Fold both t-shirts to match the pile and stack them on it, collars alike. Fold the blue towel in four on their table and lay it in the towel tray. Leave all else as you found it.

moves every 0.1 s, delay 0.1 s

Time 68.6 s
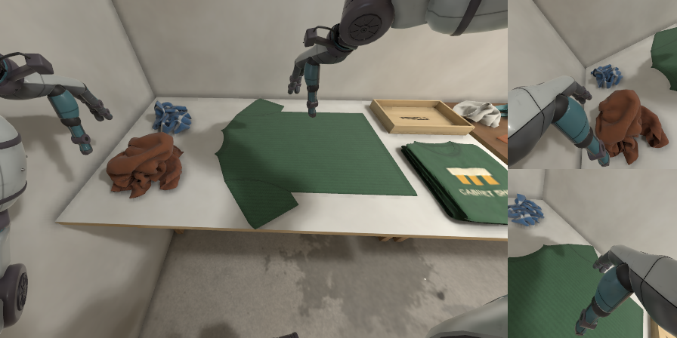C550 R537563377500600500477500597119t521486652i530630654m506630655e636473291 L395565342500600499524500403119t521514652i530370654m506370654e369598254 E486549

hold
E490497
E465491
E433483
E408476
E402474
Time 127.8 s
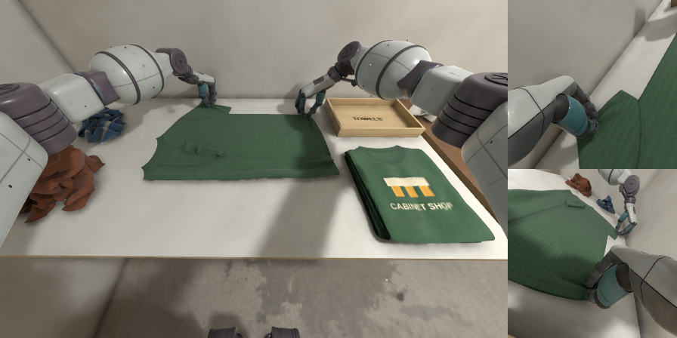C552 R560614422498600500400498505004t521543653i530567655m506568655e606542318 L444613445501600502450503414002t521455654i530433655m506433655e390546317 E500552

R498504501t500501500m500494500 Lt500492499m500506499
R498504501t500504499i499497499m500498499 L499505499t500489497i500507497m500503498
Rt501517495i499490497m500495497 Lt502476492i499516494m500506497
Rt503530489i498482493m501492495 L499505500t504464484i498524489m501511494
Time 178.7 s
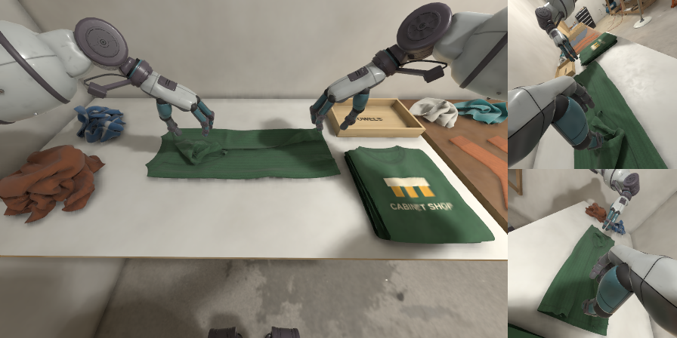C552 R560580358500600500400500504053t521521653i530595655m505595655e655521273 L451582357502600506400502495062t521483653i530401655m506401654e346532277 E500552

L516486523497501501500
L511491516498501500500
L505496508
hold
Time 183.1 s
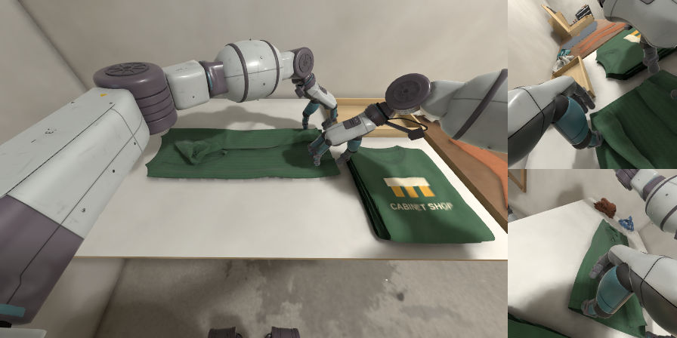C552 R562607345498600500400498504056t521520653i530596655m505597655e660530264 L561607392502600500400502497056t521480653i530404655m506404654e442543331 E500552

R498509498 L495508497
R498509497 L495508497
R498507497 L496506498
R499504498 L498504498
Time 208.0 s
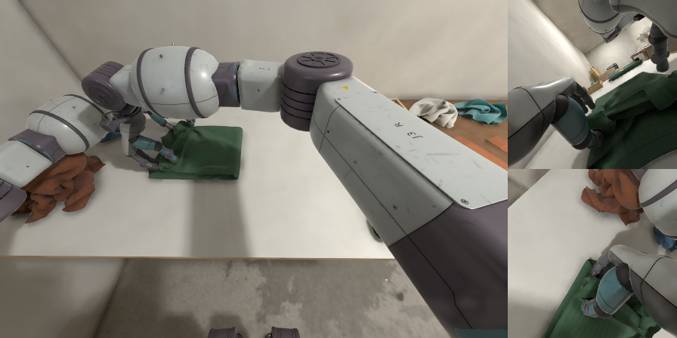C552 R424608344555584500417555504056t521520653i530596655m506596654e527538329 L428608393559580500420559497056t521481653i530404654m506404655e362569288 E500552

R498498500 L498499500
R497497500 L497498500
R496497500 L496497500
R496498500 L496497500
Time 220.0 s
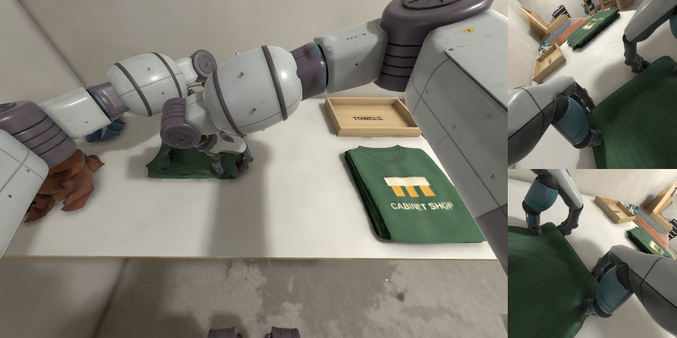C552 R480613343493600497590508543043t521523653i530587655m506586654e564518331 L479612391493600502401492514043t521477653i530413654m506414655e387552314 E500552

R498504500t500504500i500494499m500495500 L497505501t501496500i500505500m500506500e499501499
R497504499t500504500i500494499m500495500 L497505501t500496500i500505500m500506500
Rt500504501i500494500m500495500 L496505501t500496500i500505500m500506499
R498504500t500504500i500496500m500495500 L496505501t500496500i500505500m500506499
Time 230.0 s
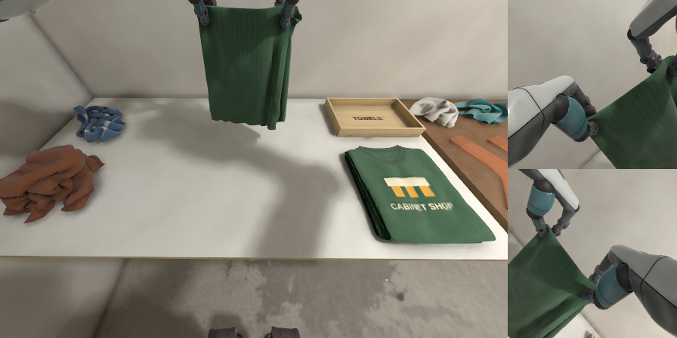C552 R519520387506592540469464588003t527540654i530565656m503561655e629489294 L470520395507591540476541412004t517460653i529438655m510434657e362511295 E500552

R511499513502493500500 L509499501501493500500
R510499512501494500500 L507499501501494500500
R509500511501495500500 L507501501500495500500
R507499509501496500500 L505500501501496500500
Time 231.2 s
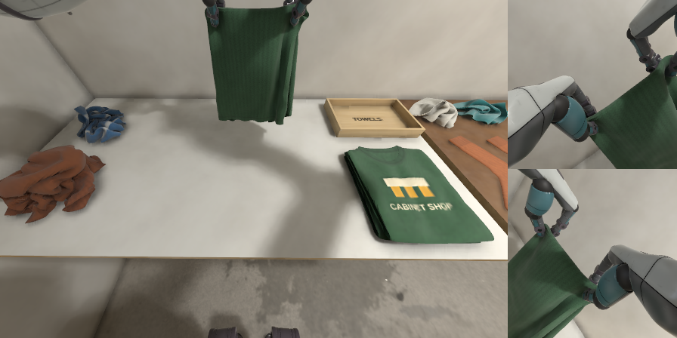C552 R525521395500591542457462582003t527540654i530565656m503561655e635495291 L475521396500591542488542410004t517460653i529438655m510434657e370510302 E500552

hold
hold
L500499500
R501500500
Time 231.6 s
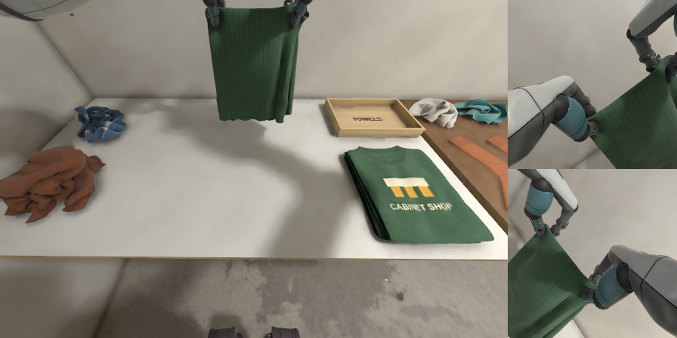C552 R525521395500591542457462582003t527540654i530565656m503561655e635495291 L475521396500591543489542410004t517460653i529438655m510434657e370510302 E500552

hold
E500487
E500463
E500439
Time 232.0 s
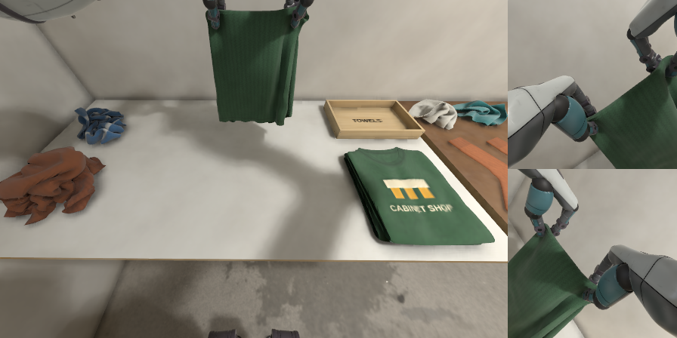C551 R525521395500591542457462582003t527540654i530565656m503561655e635496291 L475521396500591543489542410004t517460653i529438655m510434657e370510302 E500551

E500431
E500447
hold
hold
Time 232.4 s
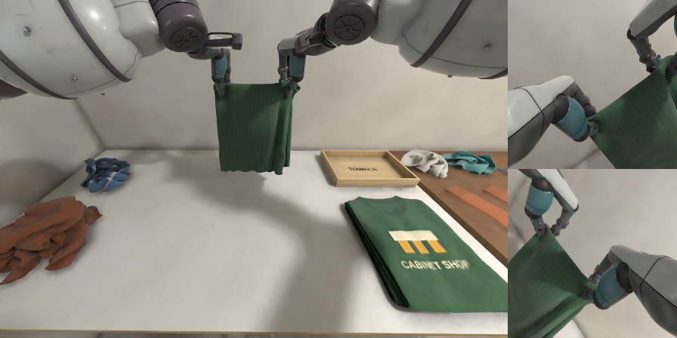C537 R525527391500591542457462582003t527540654i530565656m503561655e635502287 L475527392500591543489542410004t517460653i529438655m510434657e370516298 E500536

hold
hold
hold
hold
hold
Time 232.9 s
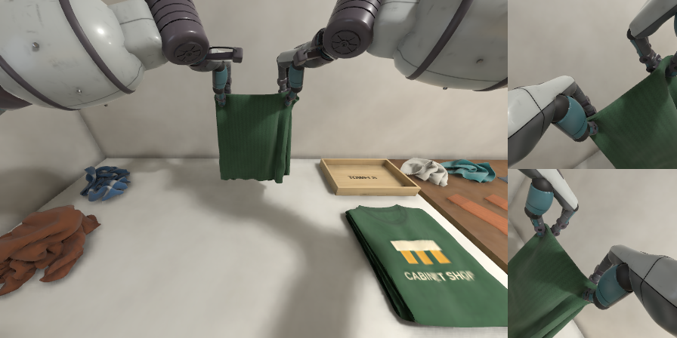C535 R525527391500591542457462582003t527540654i530565656m503561655e635502286 L475527391500591543489542410004t517460653i529438655m510434657e370516297 E500535

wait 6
E492502
E472507
E442514
E409523
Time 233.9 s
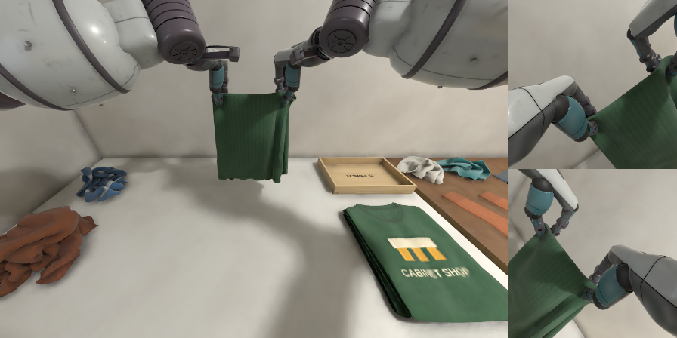C536 R520527391499591542455462580003t527540654i530565656m503561655e633502291 L470527391499591542492542410004t517460653i529438655m510434657e368516294 E498535

E379530
E356536
E342539
E338540
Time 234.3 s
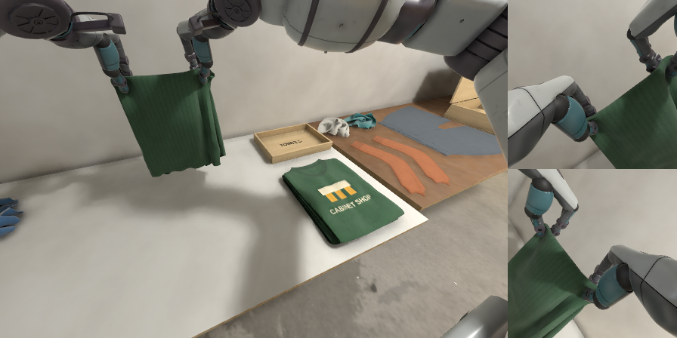C542 R448525386481591538425462554003t527540654i530565656m503561655e593499342 L403525365481591538530542415004t517460653i529438655m510434657e351514233 E473542

E345539
E362535
E388528
E421520
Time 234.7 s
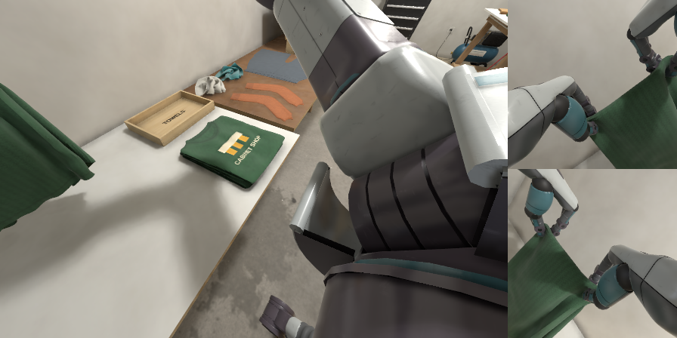C551 R362521325462591518408462497003t527540654i530565656m503561655e503496379 L339521280462591519576542451004t517460653i529438655m510434657e378510145 E436551

hold
hold
hold
hold
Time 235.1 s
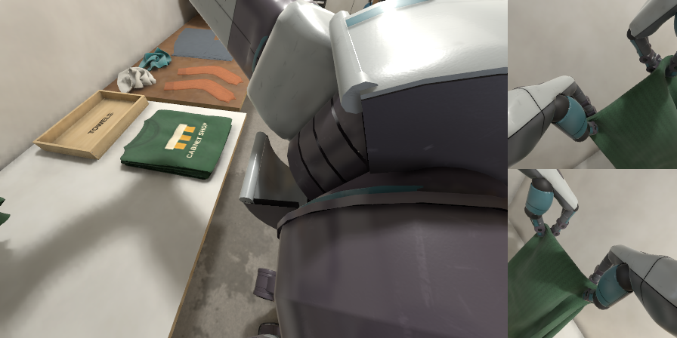C555 R341520287458591508412462472003t527540654i530565656m503561655e464494376 L331520238458591508586542473004t517460653i529438655m510434657e405509117 E420555

hold
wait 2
E504499
E521496
E548491
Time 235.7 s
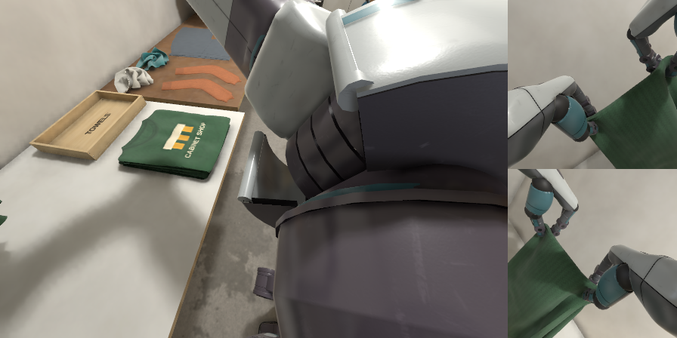C555 R342520288458591508412462473003t527540654i530565656m503561655e465495376 L332520239458591508586542472004t517460653i529438655m510434657e403509118 E421555

E582485
E613479
E639474
E655471
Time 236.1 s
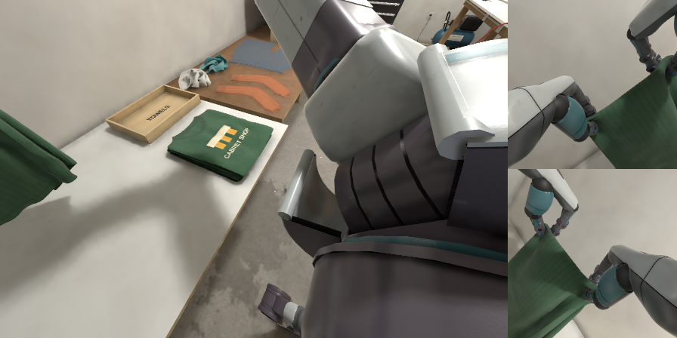C552 R368521334463591521408462503003t527540654i530565656m503561655e513496378 L343521291463591521573542446004t517460653i529438655m510434657e372510153 E440551

E662469
E658470
E644473
E620478
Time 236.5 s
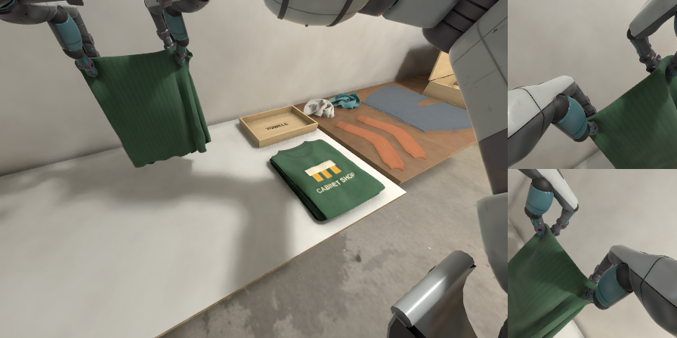C544 R473524393487591540434462564003t527540654i530565656m503561655e609499328 L425524378487591540517542411004t517460653i529438655m510434657e354513256 E482543

E589483
E554490
hold
hold
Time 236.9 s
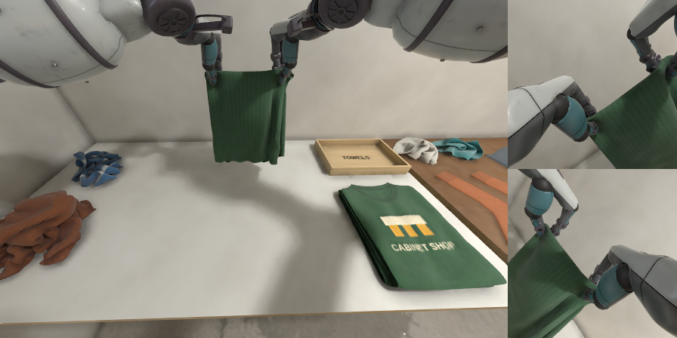C540 R524525392499591542456462581003t527540654i530565656m503561655e634500289 L474525392500591543490542410004t517460653i529438655m510434657e369514297 E499540

hold
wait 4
B499499500
B498496500
B497493500
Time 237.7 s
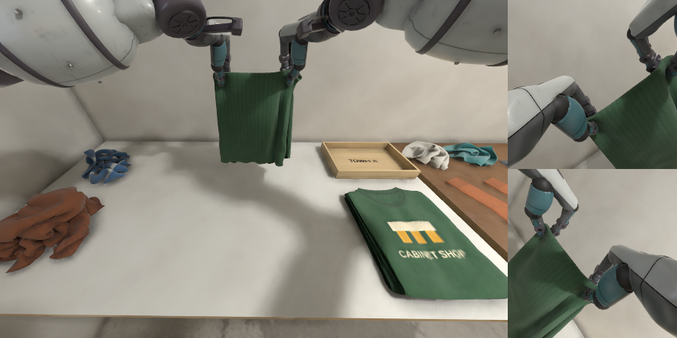C540 R525525392500591542457462582003t527540654i530565656m503561655e636500287 L476525393500591542489542410004t517460653i529438655m510434657e371514299 E500540

B496490500
B495487500
B493484500
B492481500
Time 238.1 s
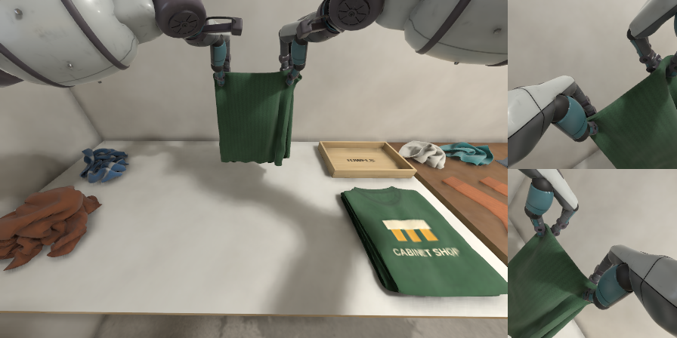C540 R525525392500591542457462582003t527540654i530565656m503560655e636500287 L476525393500591542489542410004t517460653i529438655m510434657e371514298 E500540

B491478500
B490476500
B489474500
B488471500
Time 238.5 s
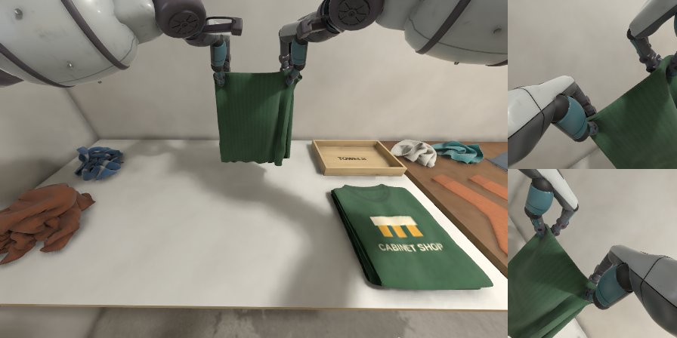C540 R525525392500591542457462582003t527540654i530565656m503560655e637500287 L476525393500591542489542410004t517460653i529438655m510434657e372514298 E500540

B488469500
B487467500
B486466500
B485464500
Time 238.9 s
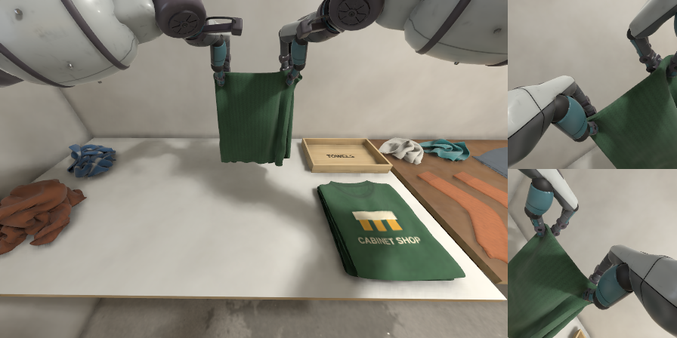C540 R525525392500591542457462582003t527540654i530565656m503560655e637500286 L476525393500591542489542410004t517460653i529438655m510434657e372514298 E500540

B484462500
B484461500
B483460500
B483459500
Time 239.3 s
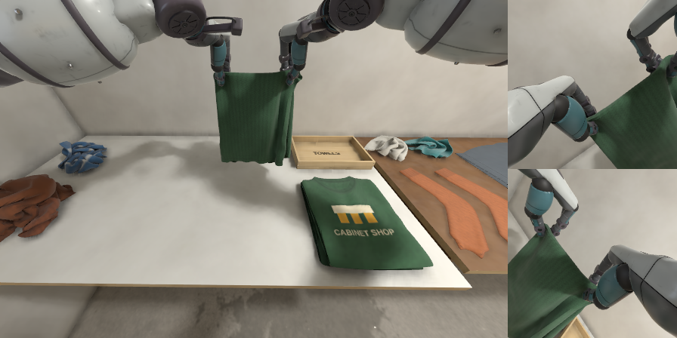C540 R525525392500591542457462582003t527540654i530565656m503560655e637500286 L476525393500591543489542410004t517460653i529438655m510434657e372514298 E500540

B483458500
B483458500
B483458500
B482458500
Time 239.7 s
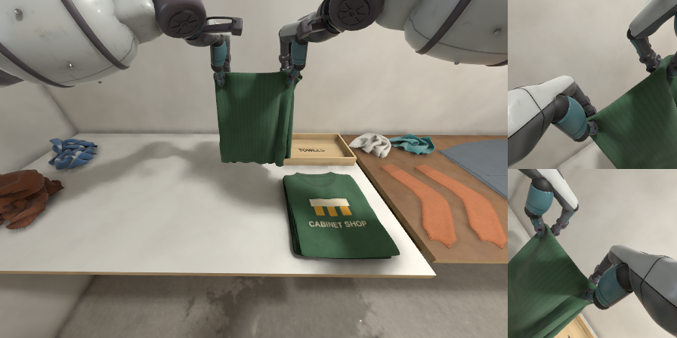C540 R525525392500591542457462582003t527540654i530565656m503560655e637500286 L476525393500591543489542410004t517460653i529438655m510434657e372514298 E500540

B483459500
B483459500
B483460500
B483460500
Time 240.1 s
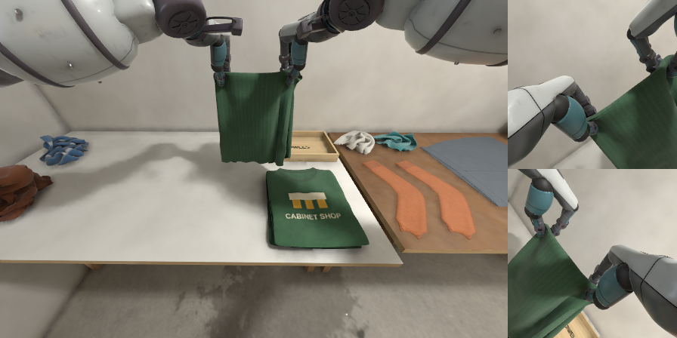C540 R525525392500591542457462582003t527540654i530565656m503560655e635500287 L476525393500590543489542410004t517460653i529438655m510434657e370514299 E500540

B484461500
B485463500
B486465500
B486466500
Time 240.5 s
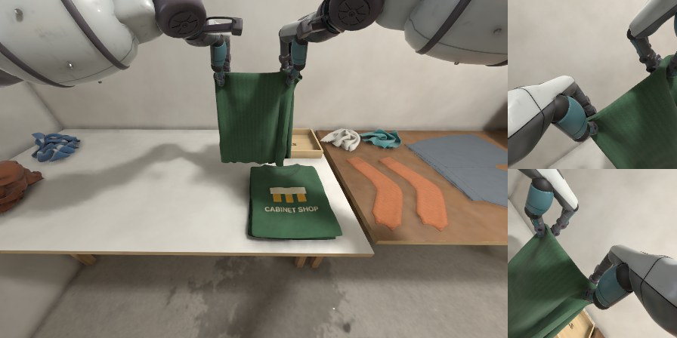C540 R525525392500591542457462582003t527540654i530565656m503560655e637500287 L476525393500590543489542410004t517460653i529438655m510434657e372514298 E500540

B487468500
B487470500
B488473500
B490475500
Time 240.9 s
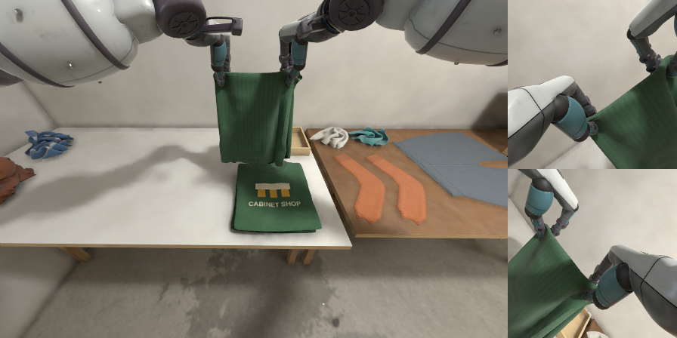C540 R525525392500591542457462582003t527540654i530565656m503560655e636500287 L476525393500591543489542410004t517460653i529438655m510434657e371514298 E500540

B491477500
B492480500
B493483500
B494485500
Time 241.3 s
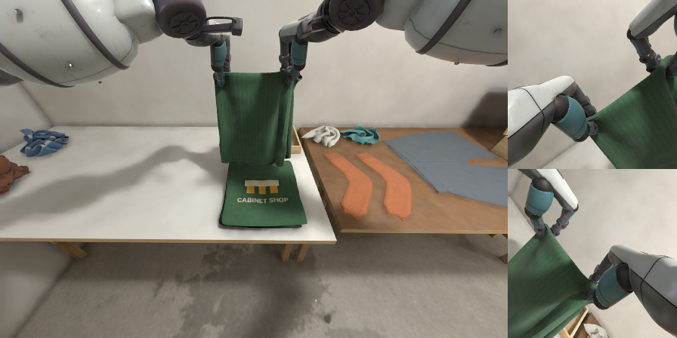C540 R525525392500591542457462582003t527540654i530565656m503560655e636500287 L476525393500591543489542410004t517460653i529438655m510434657e371514299 E500540

B495488500
B496491500
B498495500
hold
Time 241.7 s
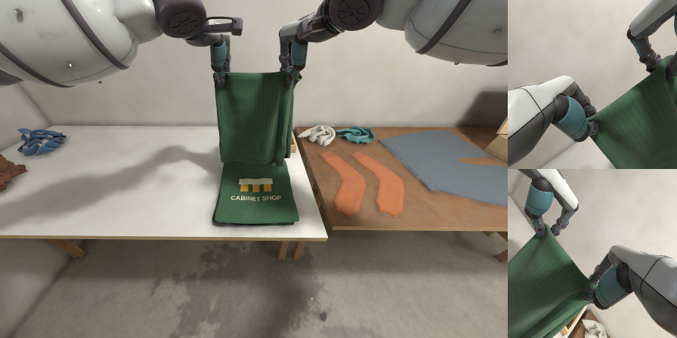C540 R525525392500591542457462582003t527540654i530565656m503560655e635500287 L476525393500590543489542410004t517460653i529438655m510434657e370514299 E500540

hold
hold
hold
hold
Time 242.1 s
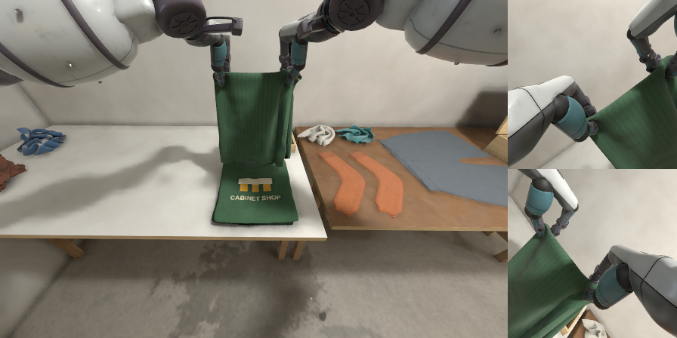C540 R525525392500591542457462582003t527540654i530565656m503560655e635500287 L476525393500591542489542410004t517460653i529438655m510434657e370514299 E500540

hold
hold
hold
hold
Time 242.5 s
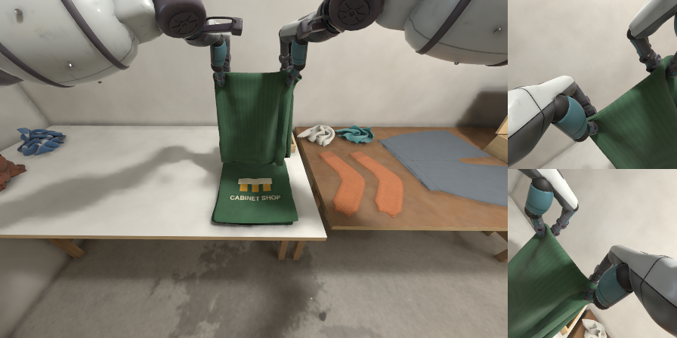C540 R525525392500591542457462582003t527540654i530565656m503560655e635500287 L476525393500591543489542410004t517460653i529438655m510434657e370514299 E500540

hold
hold
hold
hold
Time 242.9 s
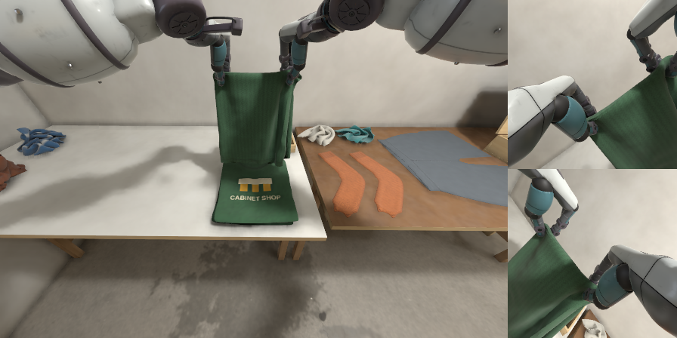C540 R525525392500591542457462582003t527540654i530565656m503560655e635500287 L476525393500591543489542410004t517460653i529438655m510434657e370514299 E500540

hold
hold
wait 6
R499500503500501500500 L499500503
R499500506500502501500 L499500506
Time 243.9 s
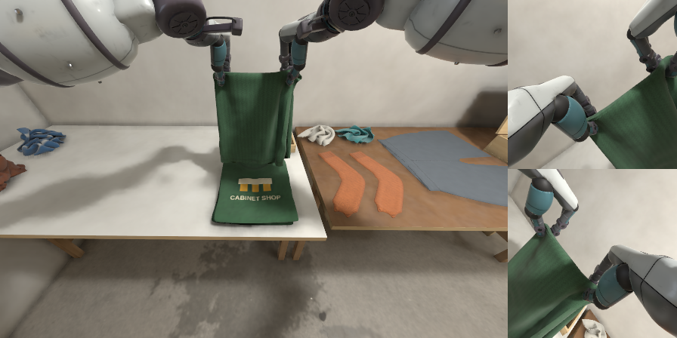C540 R525525392500591542458462582003t527540654i530565656m503561655e635500288 L475525393500590543489542410004t517460653i529438655m510434657e370514299 E500540

R497500513500504502500 L497500512
R496500518500505503500 L496500517
R495500522500506503500 L496500521
R496500523500507503500e485498513 L496500523
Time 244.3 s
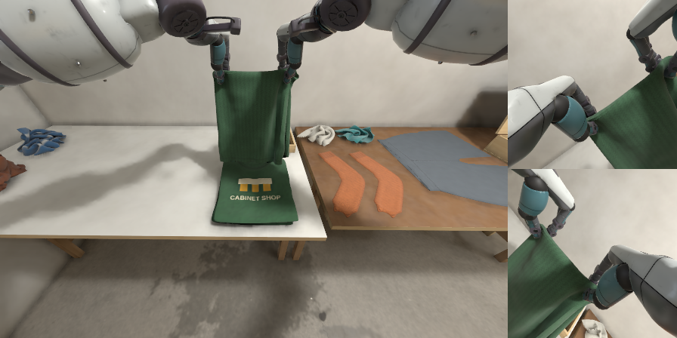C540 R524525399500591542465461585003t527540654i530565656m503561655e631501292 L474525399500591542489542410004t517460653i529438655m510434657e372515300 E500540

R497499523500508503500e484497513 L496500523
R497499522501508503500e486497511 L497499522
R498499522501507503500 L498499521
R499500523501506503500 L499500522e507498505
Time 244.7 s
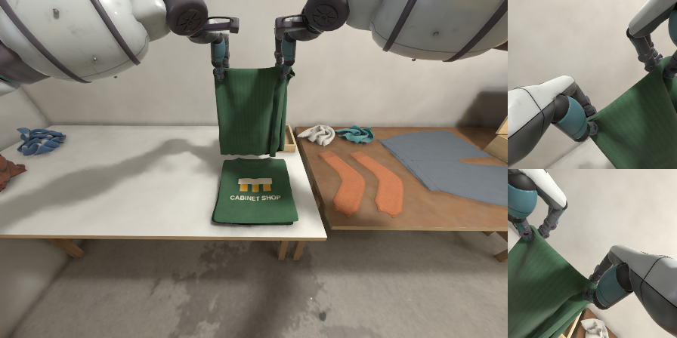C540 R523525407500591542474460588003t527540654i530565656m503561655e626500296 L473525408500591542489542410004t517460653i529438655m510434657e374516302 E500540

R500502523501504502500 L500502523
R500504523 L500503523
R501506521 L500506521
R500506519 L500506519
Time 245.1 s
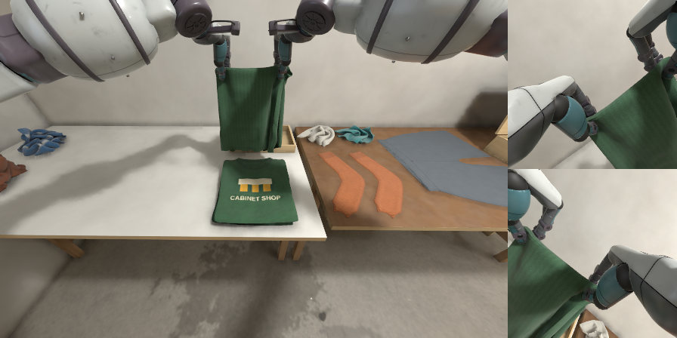C540 R523527418500591542479459589003t526540654i530565656m503561655e620501301 L473527418500591542489542410004t517460653i529438655m510434657e379517306 E500540

R500505514 L500505514
R500502509 L500503509
hold
R500499500500500500500
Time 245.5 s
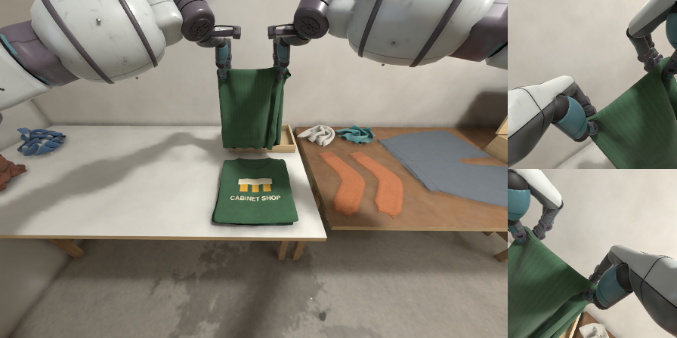C540 R523529422500591542479459589003t526540654i530565656m503561655e618503303 L473529423500591542489542410004t517460653i529438655m510434657e381518307 E500540

hold
hold
R500501500 L500501500
R500503499 L500503499
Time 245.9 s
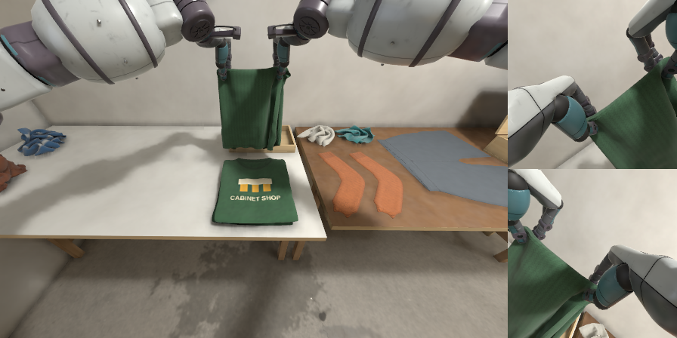C540 R523529422500591542479459589003t526540654i530565656m503561655e618503303 L473529422500591542489542410004t517460653i529438655m510434657e381518308 E500540

R500506498 L500506498
R500508496e503501498 L499508496
R500511494e505503497 L499511494e494502498
R500513492e507504496 L500514492
